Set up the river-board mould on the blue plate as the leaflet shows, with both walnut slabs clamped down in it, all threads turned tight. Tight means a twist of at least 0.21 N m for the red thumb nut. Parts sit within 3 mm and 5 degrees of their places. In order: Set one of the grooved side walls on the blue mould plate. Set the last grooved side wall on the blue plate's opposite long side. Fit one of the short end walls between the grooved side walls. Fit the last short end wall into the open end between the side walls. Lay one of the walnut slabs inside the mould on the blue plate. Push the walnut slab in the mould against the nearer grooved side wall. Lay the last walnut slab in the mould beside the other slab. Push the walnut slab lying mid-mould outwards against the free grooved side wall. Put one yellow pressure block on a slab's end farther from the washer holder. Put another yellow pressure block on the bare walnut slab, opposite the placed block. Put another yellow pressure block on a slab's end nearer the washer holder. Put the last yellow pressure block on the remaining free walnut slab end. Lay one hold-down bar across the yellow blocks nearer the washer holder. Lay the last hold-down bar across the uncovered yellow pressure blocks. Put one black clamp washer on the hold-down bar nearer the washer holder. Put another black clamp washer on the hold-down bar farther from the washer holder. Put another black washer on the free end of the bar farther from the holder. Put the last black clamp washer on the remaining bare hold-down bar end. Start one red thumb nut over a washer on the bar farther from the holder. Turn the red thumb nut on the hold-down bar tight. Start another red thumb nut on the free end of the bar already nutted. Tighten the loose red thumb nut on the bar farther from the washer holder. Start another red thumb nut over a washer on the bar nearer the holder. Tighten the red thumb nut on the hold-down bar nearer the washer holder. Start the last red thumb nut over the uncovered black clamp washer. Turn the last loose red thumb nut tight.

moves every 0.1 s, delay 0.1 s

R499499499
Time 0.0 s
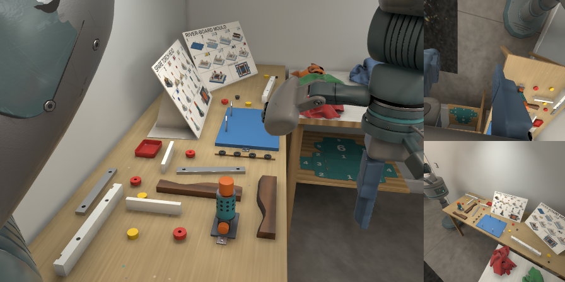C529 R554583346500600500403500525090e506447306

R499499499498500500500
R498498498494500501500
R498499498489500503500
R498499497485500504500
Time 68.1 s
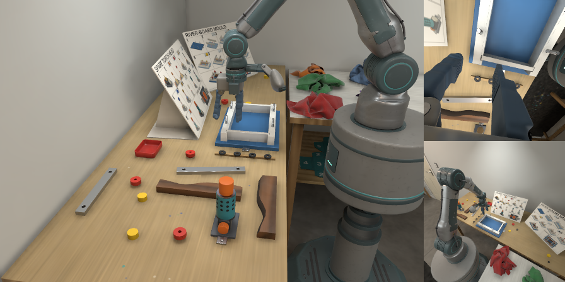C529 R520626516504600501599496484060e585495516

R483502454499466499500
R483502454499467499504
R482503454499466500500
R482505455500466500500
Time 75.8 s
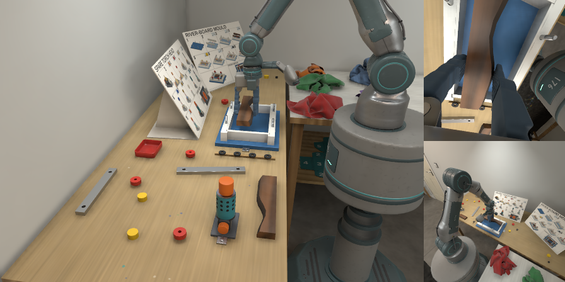C529 R538633546508600498598492482051e589494531

hold
hold
hold
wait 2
R500499498
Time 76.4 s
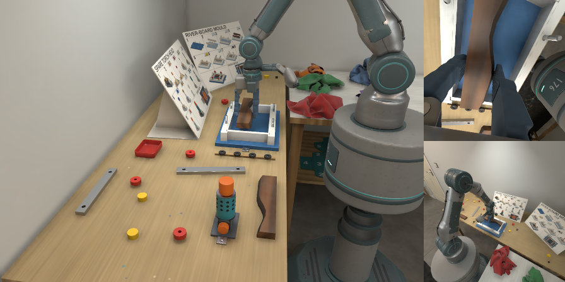C529 R538634546508600498598492482051e589495531

hold
hold
R501498499
hold
hold
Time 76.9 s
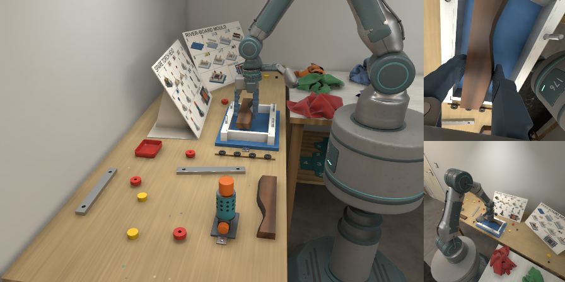C529 R538634545508600498598492482051e588495531

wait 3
R502501500
R503503500501500499500
R502505499
R500506499
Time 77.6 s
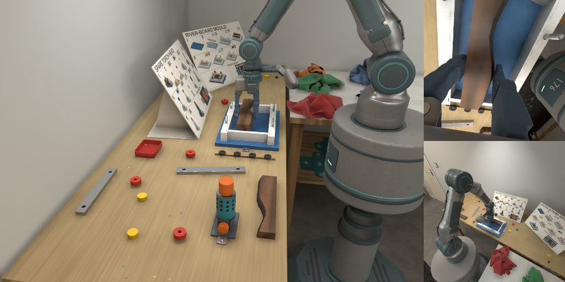C529 R539636545509600499598491482051e588495531

hold
R501500500
hold
hold
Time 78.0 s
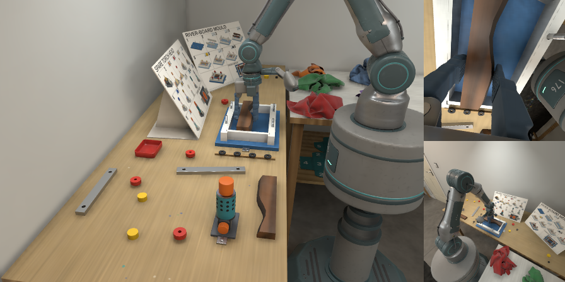C529 R538638545509600499598491482051e586496531

R501510499
R501520499
R501518500
R501508500
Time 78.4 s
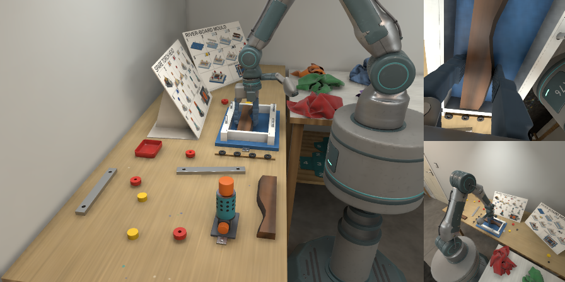C529 R539643545509600499598491482051e583499532

R501501500
hold
hold
R501499499500500500510
R501499499500500500505
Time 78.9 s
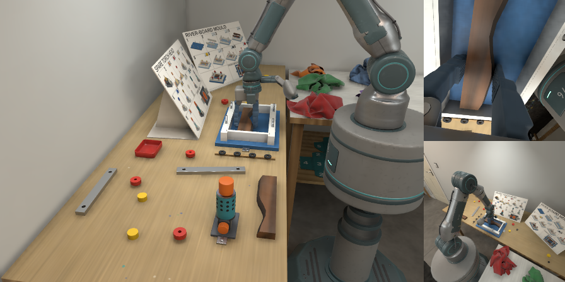C529 R539645545509600499598491482051e581500533

hold
hold
hold
hold
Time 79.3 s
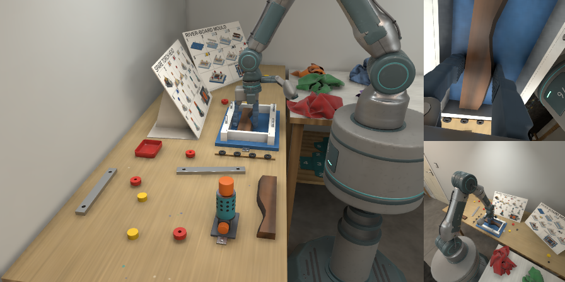C529 R539645545509600499598491482056e581500533

R501493500
R501487500
R502486500
R502489499
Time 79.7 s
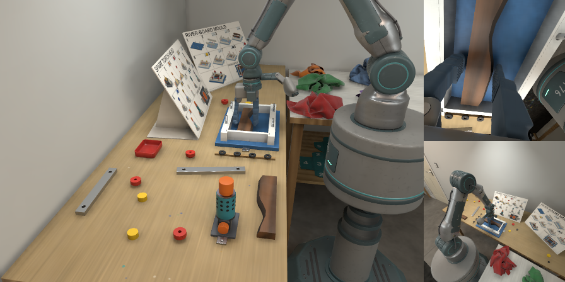C529 R539642545509600499598491482056e583499532

R501494499
hold
hold
R501498500500500500460
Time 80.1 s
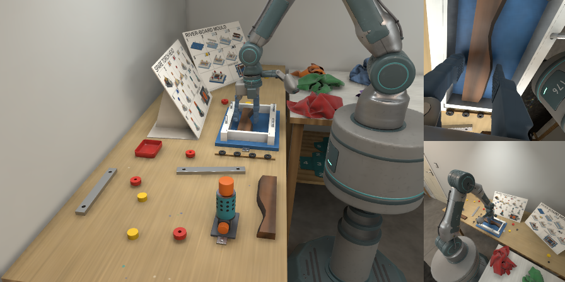C529 R539640545509600499598491482056e585497532

R501498500500500500460
R501499500500500500460
R501499499500500500460
R501499499500500501465
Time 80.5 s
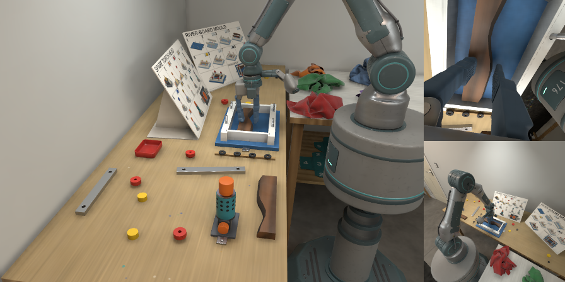C529 R539640545509600499598491482022e585497532

hold
R501499500500500500500
hold
R501501500500500501500
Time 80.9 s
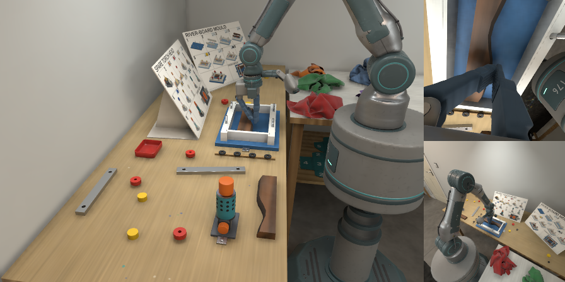C529 R539640545508600499598491482000e585497532

R501503500500500504500
R501505499501500505500
R501506499501500505500
R497505500501500504500
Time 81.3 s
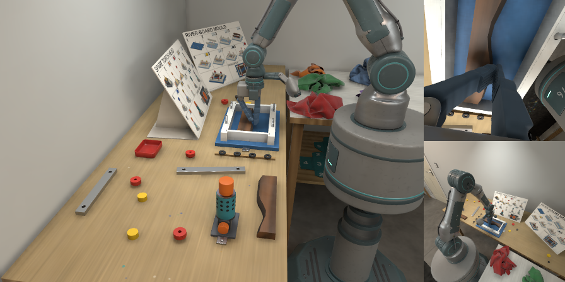C529 R539642545503600500598497482000e585497532

R491502501
R486499502
R485499503
R487499502
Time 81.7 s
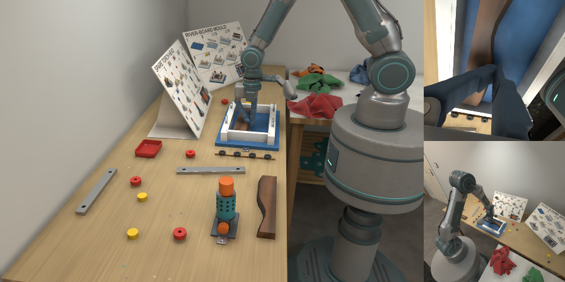C529 R534643546501600500598499482000e583498532

R492500501
R496500501
hold
hold
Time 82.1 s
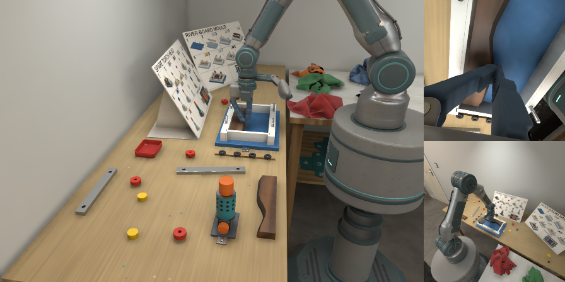C529 R531643547501600500598499482000e582500532

hold
R503491499
R504483497500501501510
R504475491500506500506
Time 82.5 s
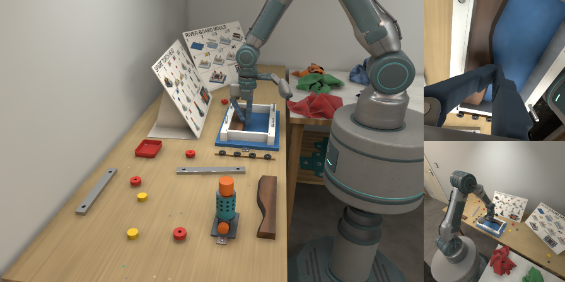C529 R531641546500600500598500482000e583499532

R502472484500513500509
R500481471500524500500
R500493459500533499505
R500499453499538499500
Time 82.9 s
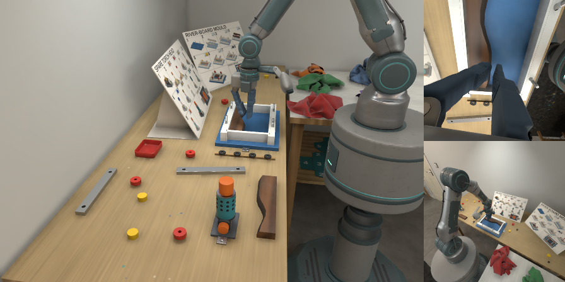C529 R532632537500600500590500456012e590493527

R500500452499540500506
R500501452499540500500
R499502452498539500506
R499502452498539500500
